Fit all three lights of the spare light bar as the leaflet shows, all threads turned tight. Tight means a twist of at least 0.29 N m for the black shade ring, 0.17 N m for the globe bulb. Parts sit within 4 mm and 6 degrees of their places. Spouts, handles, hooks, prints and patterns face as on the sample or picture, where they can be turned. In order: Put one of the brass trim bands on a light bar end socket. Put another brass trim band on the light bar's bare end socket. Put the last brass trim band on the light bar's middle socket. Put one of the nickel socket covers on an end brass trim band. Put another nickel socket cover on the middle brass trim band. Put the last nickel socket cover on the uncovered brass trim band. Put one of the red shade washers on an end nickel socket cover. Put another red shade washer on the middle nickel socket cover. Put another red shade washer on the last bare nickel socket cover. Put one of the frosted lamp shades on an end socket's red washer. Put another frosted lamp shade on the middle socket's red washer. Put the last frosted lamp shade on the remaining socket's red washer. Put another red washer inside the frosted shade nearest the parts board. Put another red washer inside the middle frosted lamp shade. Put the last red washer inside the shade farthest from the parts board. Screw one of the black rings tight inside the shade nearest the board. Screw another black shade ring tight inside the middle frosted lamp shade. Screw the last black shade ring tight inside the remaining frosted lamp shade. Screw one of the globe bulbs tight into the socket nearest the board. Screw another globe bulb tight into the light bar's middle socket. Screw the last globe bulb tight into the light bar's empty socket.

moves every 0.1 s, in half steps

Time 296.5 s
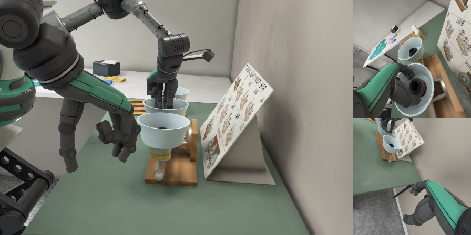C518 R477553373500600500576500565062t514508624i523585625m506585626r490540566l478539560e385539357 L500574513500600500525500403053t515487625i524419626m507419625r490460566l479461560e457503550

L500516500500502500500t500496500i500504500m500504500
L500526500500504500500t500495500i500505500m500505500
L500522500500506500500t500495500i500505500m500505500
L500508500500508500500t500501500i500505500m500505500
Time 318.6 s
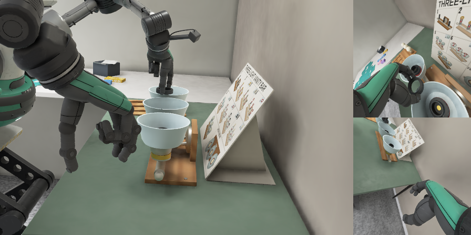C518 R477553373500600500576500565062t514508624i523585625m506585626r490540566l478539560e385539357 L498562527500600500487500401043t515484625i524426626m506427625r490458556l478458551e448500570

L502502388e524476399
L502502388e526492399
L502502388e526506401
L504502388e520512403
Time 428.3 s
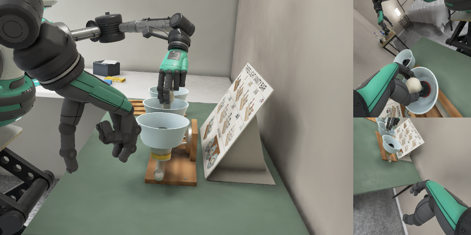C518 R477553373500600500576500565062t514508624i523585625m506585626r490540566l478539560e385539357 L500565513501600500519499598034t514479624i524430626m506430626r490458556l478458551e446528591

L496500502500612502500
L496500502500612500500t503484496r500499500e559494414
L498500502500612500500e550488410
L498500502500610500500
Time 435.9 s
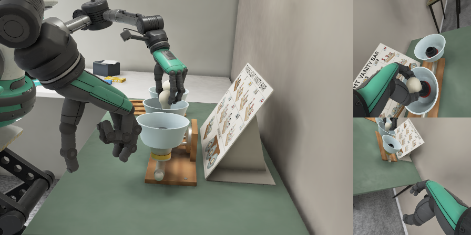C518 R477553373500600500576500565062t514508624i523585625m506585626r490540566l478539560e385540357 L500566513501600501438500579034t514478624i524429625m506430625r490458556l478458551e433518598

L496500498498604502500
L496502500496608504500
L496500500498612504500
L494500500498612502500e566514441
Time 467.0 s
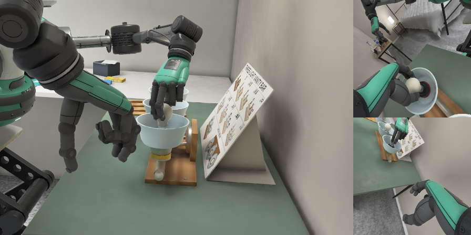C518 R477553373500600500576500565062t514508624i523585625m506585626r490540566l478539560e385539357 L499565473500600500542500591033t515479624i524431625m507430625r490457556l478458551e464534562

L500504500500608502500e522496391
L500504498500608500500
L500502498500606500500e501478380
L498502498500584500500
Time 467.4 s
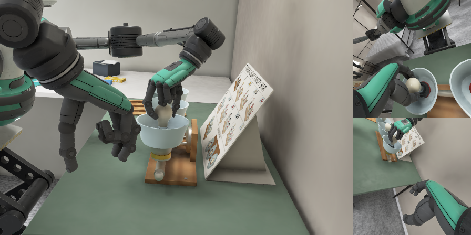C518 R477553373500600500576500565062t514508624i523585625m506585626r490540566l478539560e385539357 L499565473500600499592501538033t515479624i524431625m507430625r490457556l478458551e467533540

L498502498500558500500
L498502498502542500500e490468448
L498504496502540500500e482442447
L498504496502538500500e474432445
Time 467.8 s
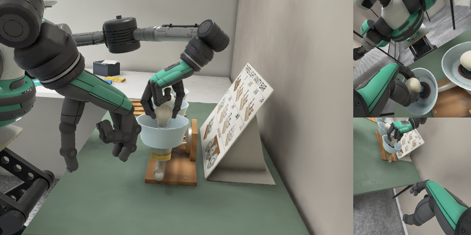C518 R477553373500600500576500565062t514508624i523585625m506585626r490540566l478539560e385539357 L499565473499600500600501507033t516480624i524432625m507431624r490457556l478458551e465527528

L500502498500532498500e474440451
L500502498500518498500
L500502498
hold
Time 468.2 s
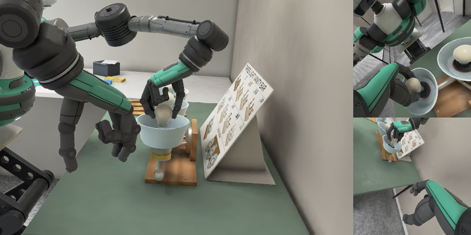C518 R477553373500600500576500565062t514508624i523585625m506585626r490540566l478539560e385539357 L499565473500600500600500496033t516480624i524432625m507431624r490457556l478458551e462520522

hold
L500502498500498500500t499489499i499506499m500505499
L500502498500496500500t500498500i500501500m500501500
L500502498500494500500t500501500i500499500m500499500
L500502498502492500500t500501500i500499500m500499500e504506504
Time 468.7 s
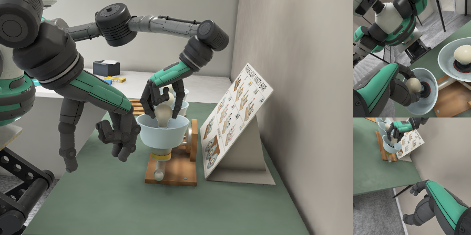C518 R477553373500600500576500565062t514508624i523585625m506585626r490540566l478539560e385539357 L499565473500600499600500498036t516481624i524430626m507430625r490457556l478458551e462519522

L500500498502486500500t500502500i500498500m500498500e505508514
L500500500500476500500t500502500i500498500m500498500
L500498502500444500500t499504500i500494500m500494500r500501502l500501502e515504565
L498502502500412500500t499502500i500494500r500501504l500501503e520518607
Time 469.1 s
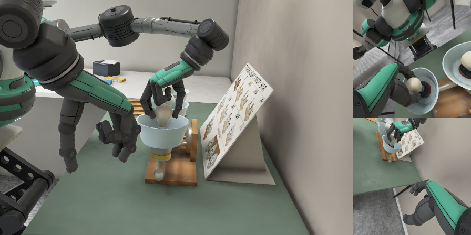C518 R477553373500600500576500565062t514508624i523585625m506585626r490540566l478539560e385539357 L499565472500600500598500519042t516484624i524427626m507426625r490457556l478458552e464521529

L500502502500396500500r500503505l501502505e511522630
L500500502500392500500r500501506l500501503e497516630
L498498502500390500500
L498498500498390500500r500499503l500500502
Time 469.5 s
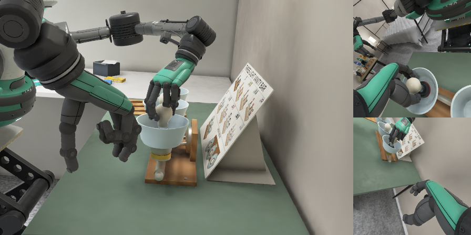C518 R477553373500600500576500565062t514508624i523585625m506585626r490540566l478539560e385539357 L499565473500600501558499581047t515485624i524422626m507423625r490459563l478460556e465524554

L498500500498390500500r500500502e464460592
L498502500500392500500
L498500500500394500500r500501501l500500501e452420544
L498502500500396498500
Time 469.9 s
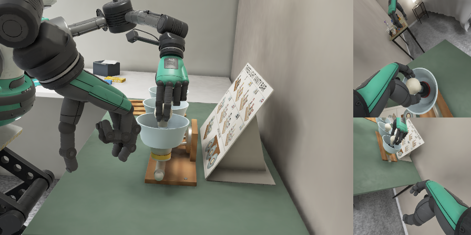C518 R477553373500600500576500565062t514508624i523585625m506585626r490540566l478539560e385539357 L499564473499600501485499599047t515485624i524422626m507423625r490460565l478460558e457513569

L498502500500400498500r500500501
L498502500500404500500l501501501e442388456
L500502500500404500500
L500500502502402500500e449412420
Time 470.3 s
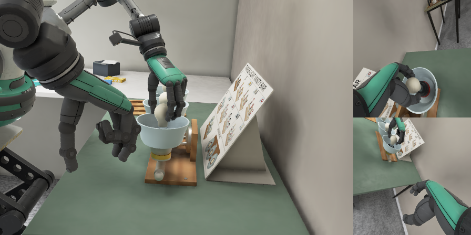C518 R477553373500600500576500565062t514508624i523585625m506585626r490540566l478539560e385539357 L499564473499600500425499566047t515485624i524422626m507423625r490460566l479461559e445492562

L500502500502400500500e479458431
L500502500502396498500e514500443
L502504500502392498500e542530446
L502502500502390500500e556548442
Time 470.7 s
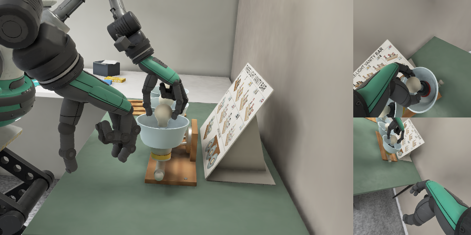C518 R477553373500600500576500565062t514508624i523585625m506585626r490540566l478539560e385539357 L499564473500600500400500500047t515485624i524422626m507423625r490460566l479461559e446489549

L500502498502390500500e543542424
L498504498502390500500
L498502498502390502500e521536413
L498500498502390502500e535564427
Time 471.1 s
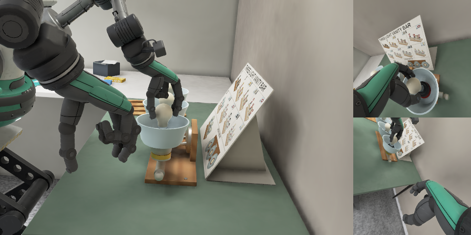C518 R477553373500600500576500565062t514508624i523585625m506585626r490540566l478539560e385539357 L499564472501600499429500429047t515485624i524422626m507423625r490460566l479461559e453497533

L498504500502392502500e548594440
L498506502502392502500e524568437
L498508504502392504500e487520422
L496504502502396502500e465492417
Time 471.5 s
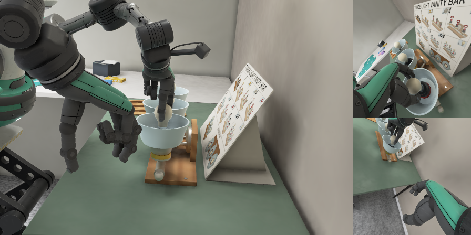C518 R477553373500600500576500565062t514508624i523585625m506585626r490540566l478539560e385539357 L499565473499600500499500400047t515485624i524422626m507423625r490460566l479461559e457509519

L496500498500412500500e461490425
L500498498498450498500
hold
L500504502500498502500
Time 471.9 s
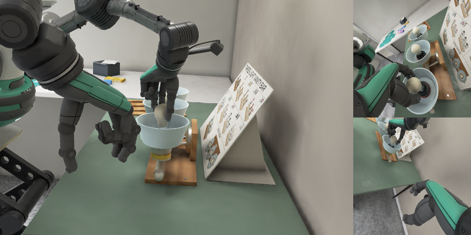C518 R477553373500600500576500565062t514508624i523585625m506585626r490540566l478539560e385539357 L499564472501600500539500408047t515485624i524422626m507423625r490460566l479461559e452508509

hold
L498502500
L498502500500502500500t500496500i500505500m500503500
L498502504500504500500t500495500i500506500m500505500
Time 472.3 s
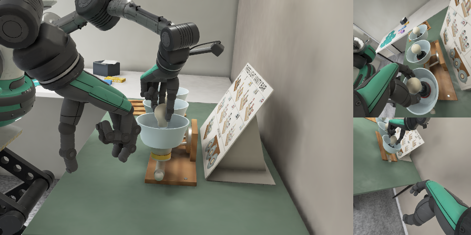C518 R477553373500600500576500565062t514508624i523585625m506585626r490540566l478539560e385539357 L499564473500600500539500408045t515484624i524423626m507424625r490460566l479461559e453508509

L498504504500506500500t500495500i500506500
L498502504500506500500t500495500i500506500m500505500
L498502502500506500500t499500500i500506500m500505500e506500510
L500502502500506500500i500502500e506502512
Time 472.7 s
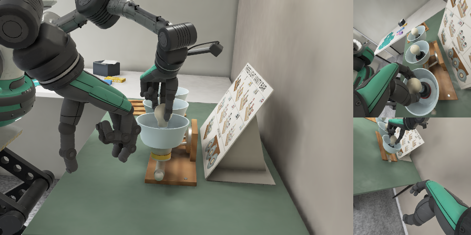C518 R477553373500600500576500565062t514508624i523585625m506585626r490540566l478539560e385539357 L499564473500600500535500406037t516482625i524430626m507430625r490460566l479461559e453507511

L500502502500510500500t500496499i499503499m499500500e504500512
L500502500500516500500t500488498i499505498m499502499r500500498l500500499e504498512
L500502500500532500500t501482497i499508498m500505498r500500497l500500497e509496524
L498502500500564500500t501480496i499510498m500507498l501500497e516492545
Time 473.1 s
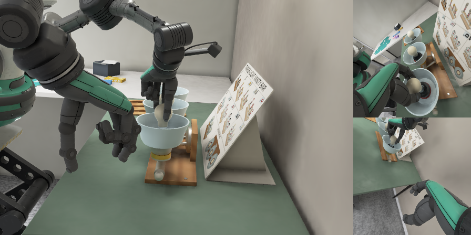C518 R477553373500600500576500565062t514508624i523585625m506585626r490540566l478539560e385539357 L499565473500600500522500403035t516480624i524431625m506431625r490460565l479461558e454507514

L498504502498592500500r500500497e527500571
L498502500498604500500t500482496m500507498r500500497l501499498e531512585
L498500500498608500500r500500497l500500498e515492583
L498502500498608500500r500500497l500500498e497470580
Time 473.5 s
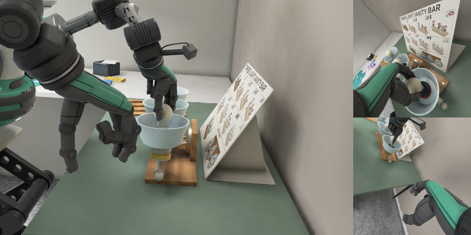C518 R477553373500600500576500565062t514508624i523585625m506585626r490540566l478539560e385539357 L499565473500600500455500411034t516480624i524431626m506431625r490460561l479460555e459508530

L496502500500608500500r500500497l500500498
L496502500500608500500
L496502500498608500500t499483496i498511497r500499498l500499498
L496502500498608502500
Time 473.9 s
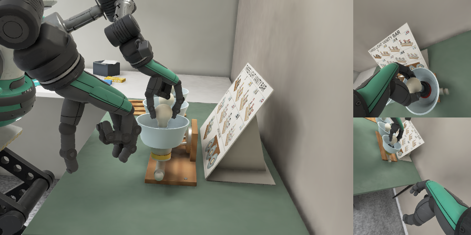C518 R477553373500600500576500565062t514508624i523585625m506585626r490540566l478539560e385539357 L499565473500600500405500467034t516479624i524430626m506431625r491460558l479460552e458505548

L494502500498608502500
L494502500498608502500r499499499l500499499e490534594
L494502502498608500500
L494502502498608500500
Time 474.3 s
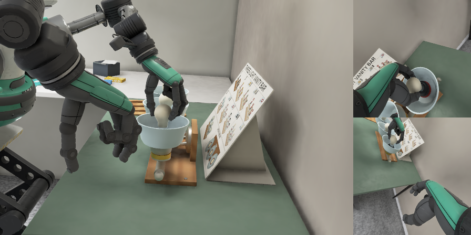C518 R477553373500600500576500565062t514508624i523585625m506585626r490540566l478539560e385539357 L499565473500600501409500542034t516478624i524430626m506430625r490458557l478459551e457512567

L494502502498606502500i499513497m500510497r500499499
L496500502498604502500
L496500502498604502500e514556503
L496500502498604502500
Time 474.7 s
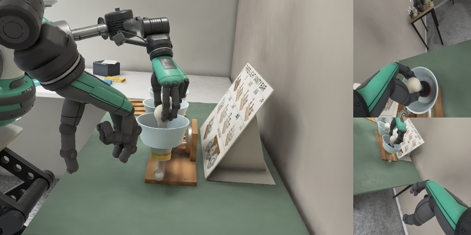C518 R477554373500600500576500565062t514508624i523585625m506585626r490540566l478539560e385539357 L499565473501600501454500589034t515478624i525430626m507429625r490458556l478458551e458525573

L496502502498606504500
L496500502498608504500e531538437
L496500502500608502500
L496500502500608502500t503485497r500499500
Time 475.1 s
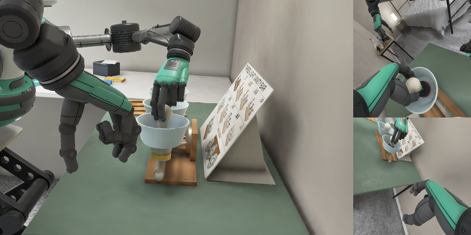C518 R477553373500600500576500565062t514508624i523585625m506585626r490540566l478539560e385539357 L499565473501600500536500593034t514478624i525430626m507429625r490458556l478458551e464533562

L496502502500610502500e522496391
L496502502500610502500
L498500502502602500500
L498500502502578500500e496484406
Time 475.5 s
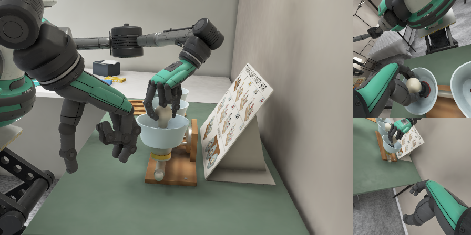C518 R477554373500600500576500565062t514508624i523585625m506585626r490540566l478539560e385539357 L499565473500600500591500542034t514479624i525431626m507430625r490457556l478458551e468533539

L496500502500556500500e493474436
L496502502500544500500e488456452
L498502502502542500500t503482496i498510497m499508497e478440451
L498502502502538500500e474432445
